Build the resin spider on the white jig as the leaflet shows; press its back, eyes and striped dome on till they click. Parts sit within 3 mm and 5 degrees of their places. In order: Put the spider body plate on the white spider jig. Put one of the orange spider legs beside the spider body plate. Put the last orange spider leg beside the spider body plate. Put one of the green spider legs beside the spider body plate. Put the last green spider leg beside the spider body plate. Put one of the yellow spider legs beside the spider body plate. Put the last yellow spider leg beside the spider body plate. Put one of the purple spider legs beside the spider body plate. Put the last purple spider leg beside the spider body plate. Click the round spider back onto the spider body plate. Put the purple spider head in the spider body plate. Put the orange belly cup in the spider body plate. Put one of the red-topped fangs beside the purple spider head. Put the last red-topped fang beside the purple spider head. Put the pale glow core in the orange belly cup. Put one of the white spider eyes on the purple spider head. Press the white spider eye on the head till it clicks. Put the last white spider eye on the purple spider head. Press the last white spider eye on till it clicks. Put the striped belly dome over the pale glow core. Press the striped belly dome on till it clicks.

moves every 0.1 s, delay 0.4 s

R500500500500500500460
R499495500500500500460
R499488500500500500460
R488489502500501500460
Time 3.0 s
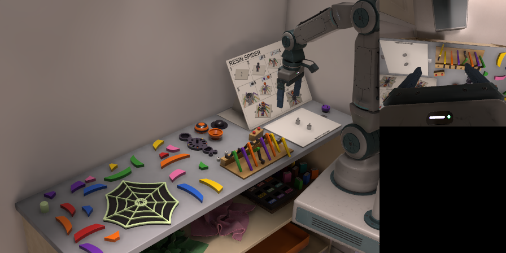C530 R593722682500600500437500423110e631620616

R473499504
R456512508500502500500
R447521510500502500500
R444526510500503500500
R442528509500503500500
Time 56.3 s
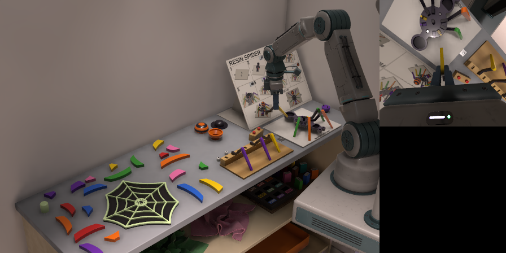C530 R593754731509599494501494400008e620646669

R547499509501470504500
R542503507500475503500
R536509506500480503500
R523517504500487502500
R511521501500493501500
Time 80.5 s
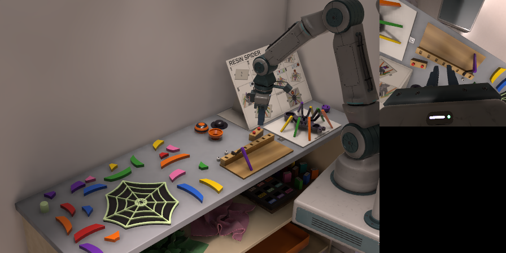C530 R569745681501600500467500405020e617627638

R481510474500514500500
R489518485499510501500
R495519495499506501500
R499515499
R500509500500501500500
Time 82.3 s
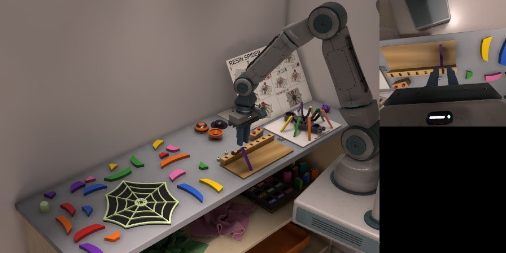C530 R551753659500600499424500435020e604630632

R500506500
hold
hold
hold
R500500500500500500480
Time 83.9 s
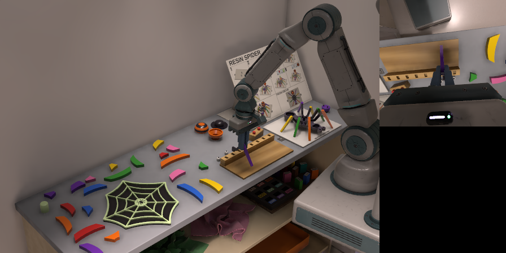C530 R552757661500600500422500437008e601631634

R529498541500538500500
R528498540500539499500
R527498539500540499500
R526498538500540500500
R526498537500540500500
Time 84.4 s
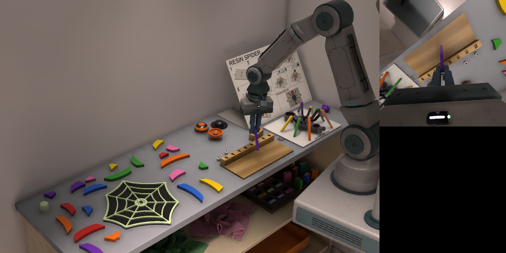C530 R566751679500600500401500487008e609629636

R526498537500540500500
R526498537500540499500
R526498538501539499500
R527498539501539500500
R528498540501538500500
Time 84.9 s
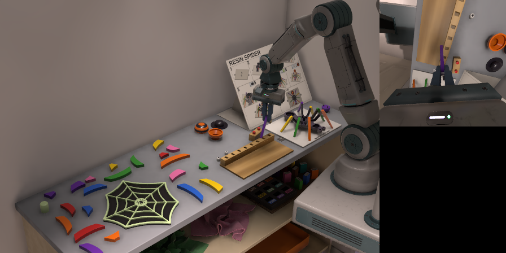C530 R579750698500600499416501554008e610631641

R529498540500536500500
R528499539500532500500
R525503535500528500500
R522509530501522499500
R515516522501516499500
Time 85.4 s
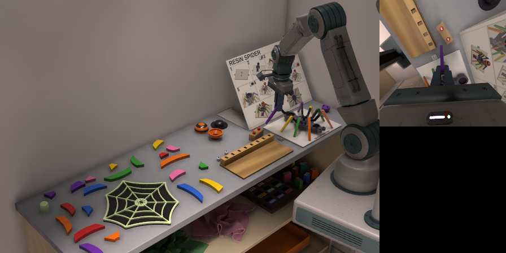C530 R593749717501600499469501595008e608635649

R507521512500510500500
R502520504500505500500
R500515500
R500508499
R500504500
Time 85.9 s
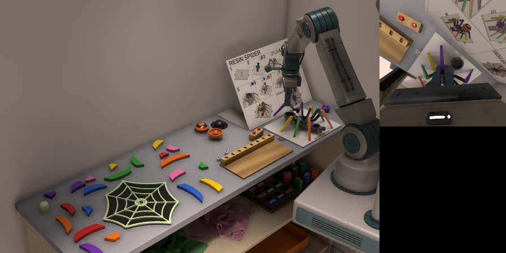C530 R604753732501600499509501600008e607643660

R500502500
hold
hold
hold
hold
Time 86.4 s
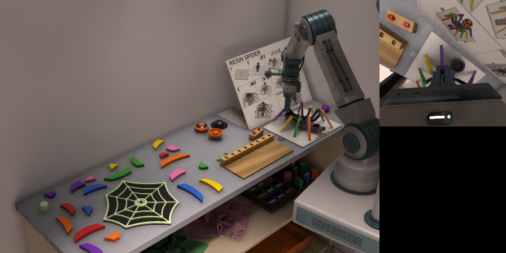C530 R604759733501600499512501599008e606646663

hold
R500501500
R500503500501501501500
R500504500
R500504500
R500504500
R500504500
R500504500
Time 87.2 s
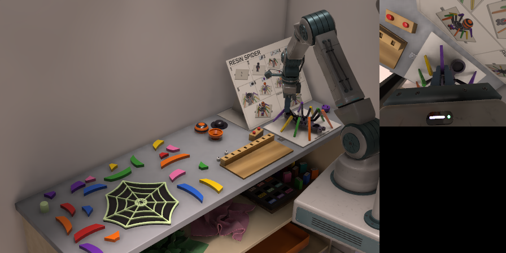C530 R604760733500600500513500599008e606646663

R500504500
R499504500
R499504500
R500503500
R500502500
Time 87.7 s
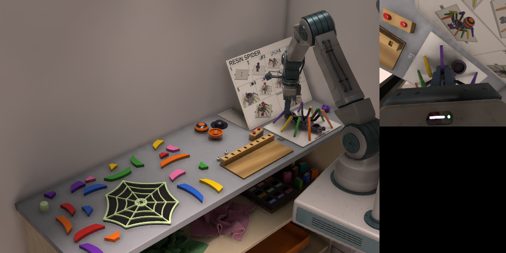C530 R604762733500600500513500599008e605647664

hold
hold
R500501500500499500510
R500501500500499500506
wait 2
R500495500
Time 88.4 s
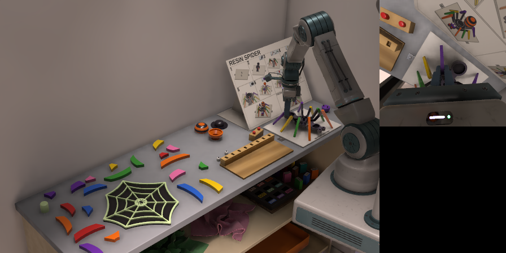C530 R604763733501600500513500599008e605648665

R500487500
R496478495
R490471486500498500500
R481474472500494500500
R473484458501491499500e500477466
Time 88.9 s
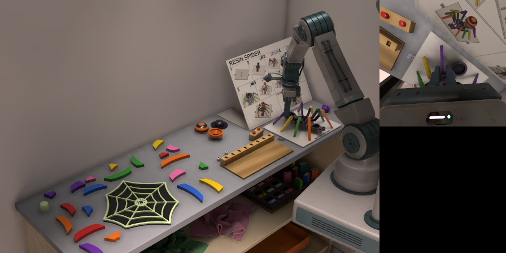C530 R604763733501600500512500599014e605647665

R466495448501489498500
R462500446501487498500
R458502449500486498500
R453503455500485498500
R447504468500484498500
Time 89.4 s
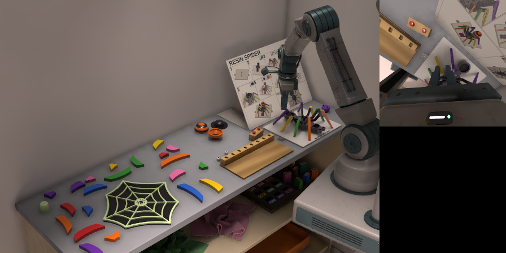C530 R597752723501600501505499600014e606639653

R441505484501484498500
R441506505501484498500
R444506525500484498500
R452505541500484498500
R459504551500485498500
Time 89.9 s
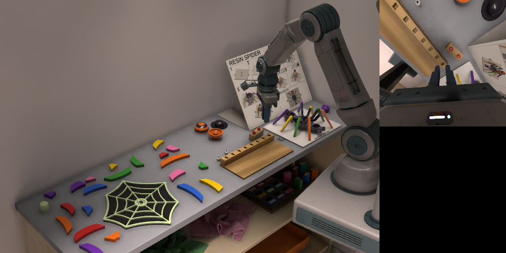C530 R575753700504600503480498598014e599634639

R466504554500486498500
R471504553500488499500
R475507547501490499500
R479509540501493500500
R485513530501495500500
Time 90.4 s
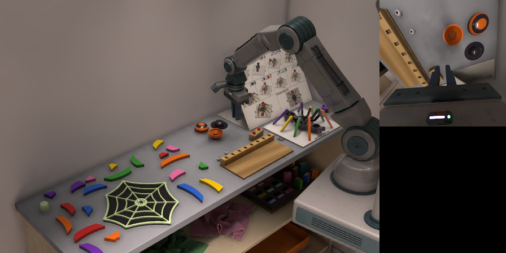C530 R548755713507600505454499589014e584648648

R492518519500496500500
R496518509
R498515502
R500508501
R501505500
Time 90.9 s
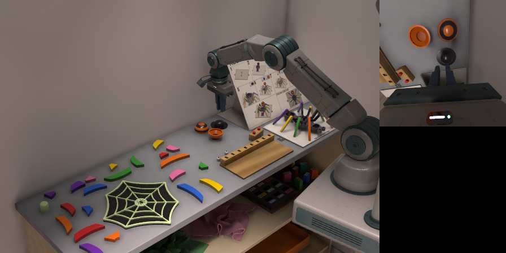C530 R536759735509599506440500580014e578668663

hold
hold
hold
hold
hold
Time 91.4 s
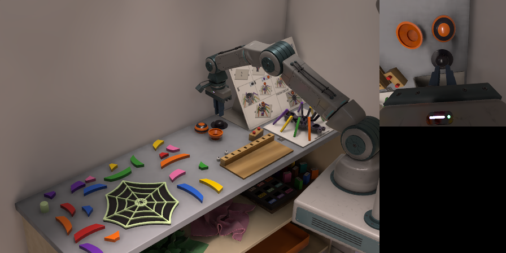C530 R536765737509599506439500579014e577674666

hold
R500500500500500500540
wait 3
R501502499
R501505499501499500500
R501510499
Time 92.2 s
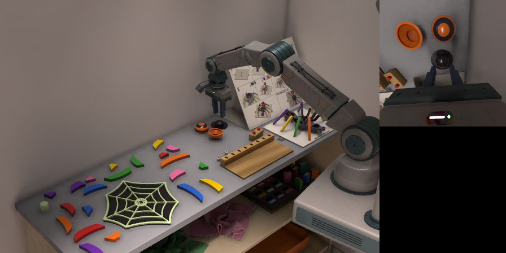C530 R535766737508599506439500579049e576674666

R501515499
R501520500
R500520500
R500517500
R500512500
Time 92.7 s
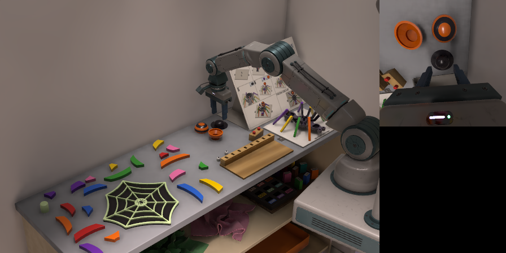C530 R536767737508599507438500579054e576674666

R500507500
hold
hold
hold
R500500500500500500460
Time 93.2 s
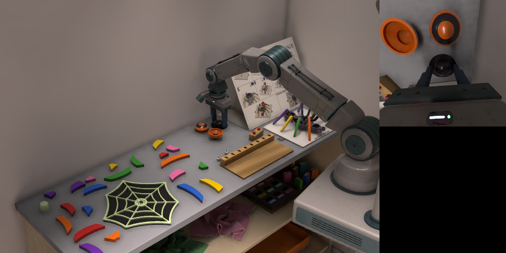C530 R536776737509599507438500579054e575678667

R500500500500500500460
R500500500500500500460
hold
R500495500500499500500
R500486500
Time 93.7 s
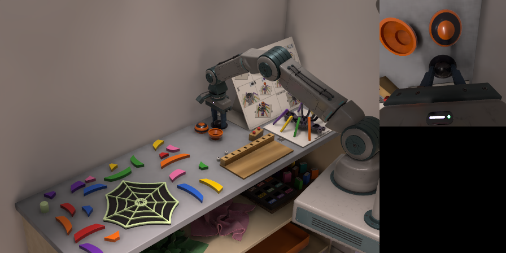C530 R536777737508599507438500579041e575679667

R504475495500496500500
R511468486500491499500
R521468473500484500500e520451482
R532477460500479500500e527443477
R542485455500476500500
R548489457499473499500
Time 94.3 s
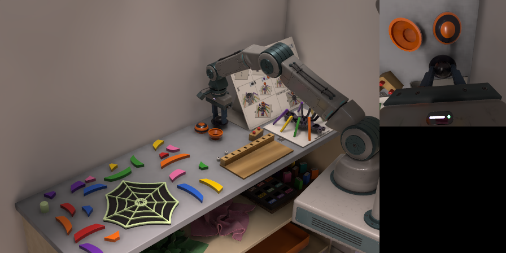C530 R537771736508599507435500576041e576675666

R553491465499471499500
R557491473499470499500
R561490482499469499500
R562490490499468499500
R563490498499468500500
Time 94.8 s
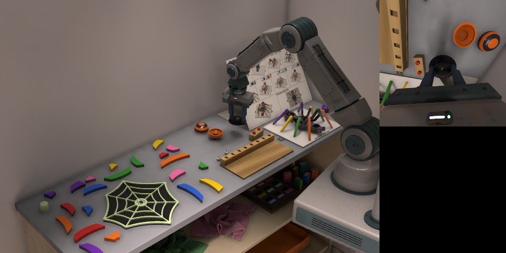C530 R555761716505599510410500544041e589649655

R563490504500469500500
R562490512500469500500
R560491521500470500500
R555493529499473499500
R549494536500476499500
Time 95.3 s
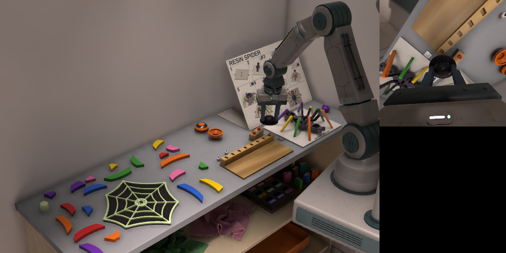C530 R586756709499599510400500491041e612634650

R541498536500480500500
R535503534500484500500
R525511525500488500500
R513519514500493500500e512514519
R504521505501496500500e507512515
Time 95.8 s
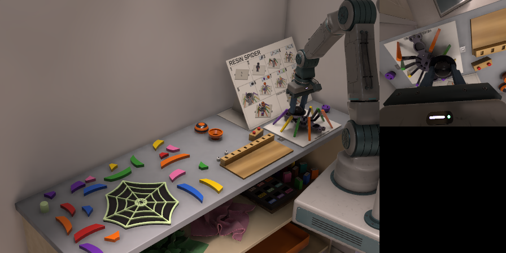C530 R613752721495599508416500446041e633633654

R501517501
R500510500
R500505500
hold
hold
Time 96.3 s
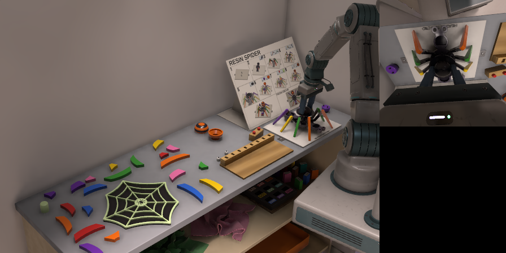C530 R622760730493599507425500434041e641639664

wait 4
R500501500
R499503500499500500500
R499504500
R499504500
R500504500
R500505500
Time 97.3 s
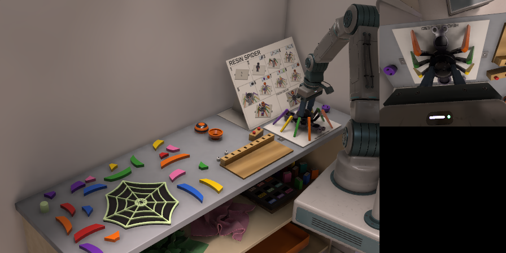C530 R622762730493599508425500434041e641641665

R500506500
R500505500
R500504500
hold
hold
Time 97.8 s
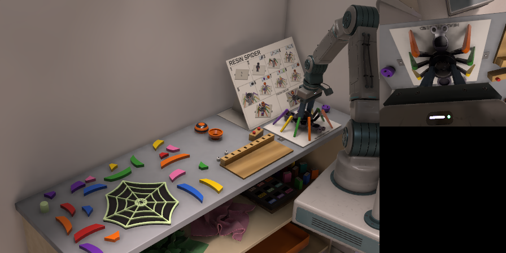C530 R622764730493600507425499434041e641642667

hold
R500503499
R500507499
R500510499
R500512500
R500513500
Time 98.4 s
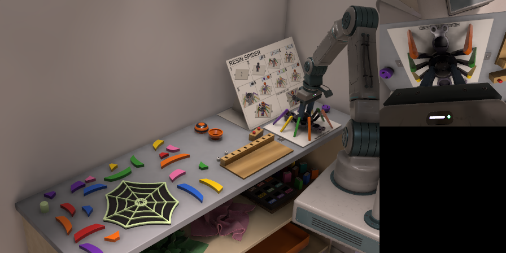C530 R622766730493600507425499434041e641643668

R500513500
hold
hold
R500510500
R500507500
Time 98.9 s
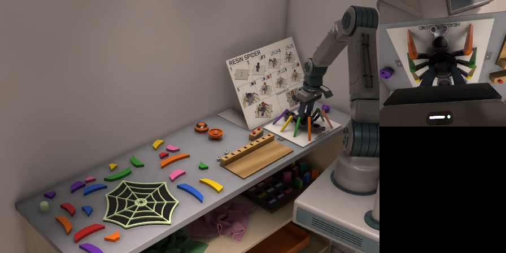C530 R622766730493599508425500434041e641643669

R500504500
R500501500
R500500500
hold
hold
R500500500500500500510
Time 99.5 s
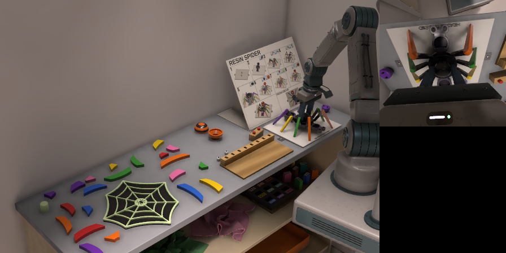C530 R622766730493599507425500434041e641643668

R500500500500500500508
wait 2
R500495500
R500487500
R503477503500505500500
R508471510500514500500
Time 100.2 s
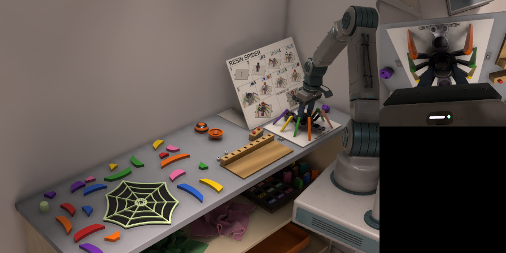C530 R622766730493599507425499434049e641643668

R517474520499524500500
R525486529499533500500
R530496534500539499500
R530501535500541499500
R528500534500541500500
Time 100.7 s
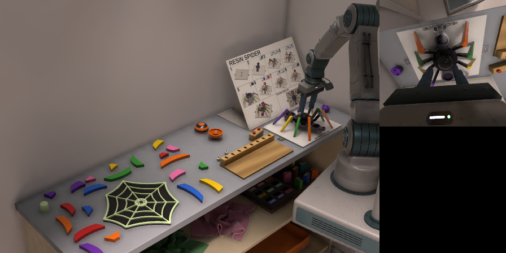C530 R624757733494599508417499444049e641640664

R528501533500542500500
R528501532500540499500
R526501530500537499500
R525503528501533500500
R523507525501528500500
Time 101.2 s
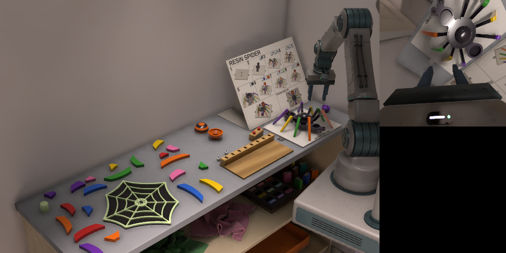C530 R639754749500600509400500509049e638645671

R517513518500521500500
R509519511500515499500
R504519504501509499500
R500515501
R500508499
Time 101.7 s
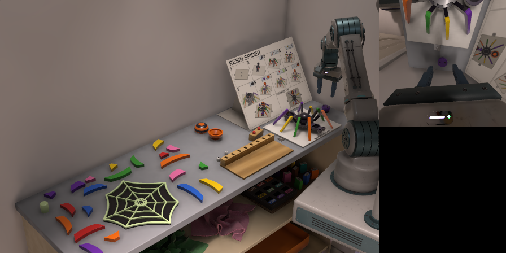C530 R651756763506600507422500562049e635656681

R500505500
hold
hold
hold
hold
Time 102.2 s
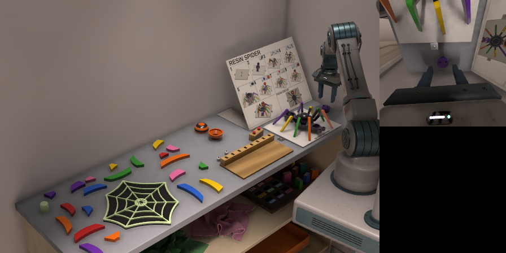C530 R653763765508599507429500571049e635662685

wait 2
R500507500
R500515500
R500522500
R500523500
R500520499
R500514500
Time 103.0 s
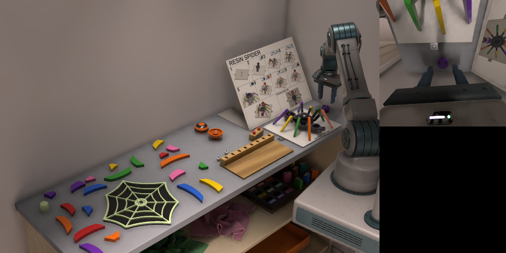C530 R653765765508599507429500570049e635663685

R500506500
R500502500
hold
hold
R500500500500500500460
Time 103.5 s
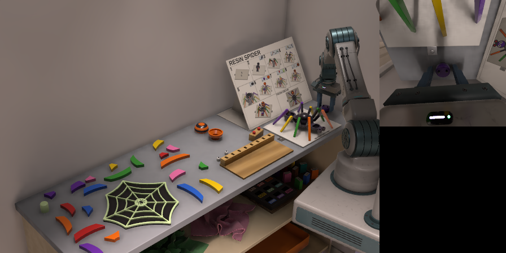C530 R653775765508599507429501570049e635668688

R500500500500500500460
R500500500500500500460
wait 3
R500500500500500500490
R500500500500500500490
R500495500500499500490
R500487500500498500500
R500474500500494500500
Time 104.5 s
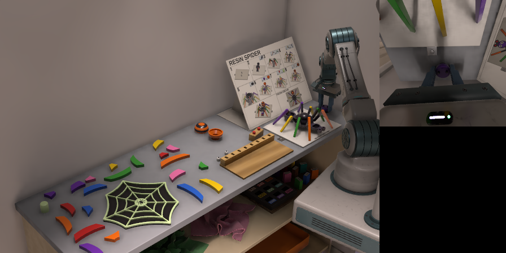C530 R653775765508599507429501570035e635668689

R500461500500488500500
R499451497500480500500
R496446490499473500500e514467476
R490454477499468500500e513462470
R485471463500465500500
R480488452500464500500
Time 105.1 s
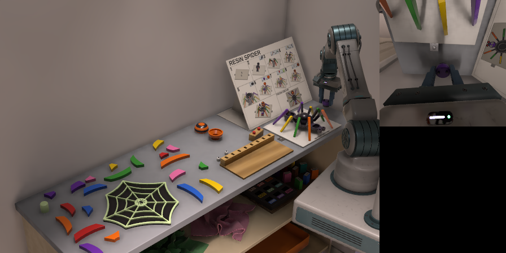C530 R653766765507599508423500564035e636663686

R478496448499463500500
R478499447499463500500
R478500446499463500500
R478501447499466500500
R479504449499469500500
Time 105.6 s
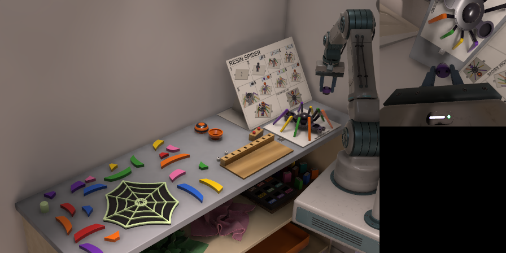C530 R647748752502599510401501514035e640644670

R483513459499474500500
R489524473499480500500
R494531487499486501500
R498531495500491501500
R500523499
